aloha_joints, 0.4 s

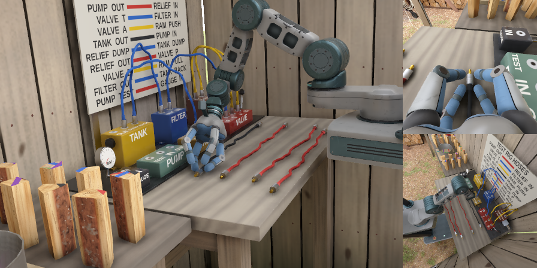R joints -10 1 51 114 -54 17 50, 465 336 32, -27 74 -61, 81 -17 -56, 33, tips 0 -26 158, 26 0 157, 0 26 157, -26 0 158. Torso joints 582. Base. Camera -335 1281 445, 62 -74 -26, -78 -63 -7
[-0.178, 0.017, 0.892, 1.998, -0.950, 0.296, 0.878, 0.21, 0.000, -0.026, 0.158, 0.026, 0.000, 0.157, 0.000, 0.026, 0.157, -0.026, 0.000, 0.158, 0.582, 0.000, 0.000, 0.000]

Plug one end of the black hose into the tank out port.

[-0.179, 0.018, 0.909, 1.992, -0.945, 0.287, 0.868, 0.12, 0.000, -0.017, 0.158, 0.019, 0.000, 0.157, 0.000, 0.019, 0.157, -0.018, 0.000, 0.158, 0.582, 0.000, 0.000, 0.000]
